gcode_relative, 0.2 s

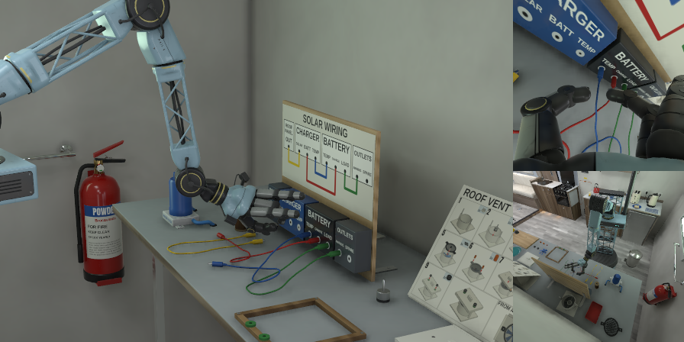R 815 -198 93, 75 -44 -50, -5 -78 62, 24, tips 0 -25 158, 30 123 158, 0 23 160, -30 125 157. Camera -489 -1793 780, 59 77 -25, 79 -61 0

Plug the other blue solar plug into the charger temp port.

G91 G1 X-13.0 Y6.4 Z4.2 A1.9 B-0.6 C8.6 S24.6
